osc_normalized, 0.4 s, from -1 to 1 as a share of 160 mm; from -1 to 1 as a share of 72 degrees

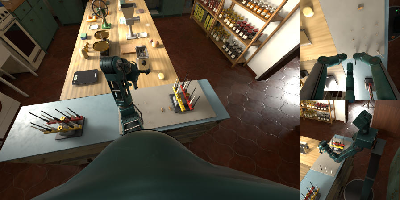R 528 47 274, 15 -5 -99, -77 62 -14, 20, tips 0 -18 152, 16 9 153, -16 9 153. Base. Camera 99 -7 774, 53 -5 -85, -10 -100 0

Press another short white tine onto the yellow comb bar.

[-0.305, 0.410, -0.266, 0.009, -0.012, 0.028, 0.73, 0.000, 0.000, 0.000, 0.000, 0.000, 0.000, 0.000, 0.000, 0.000, 0.000, 0.000, 0.000]
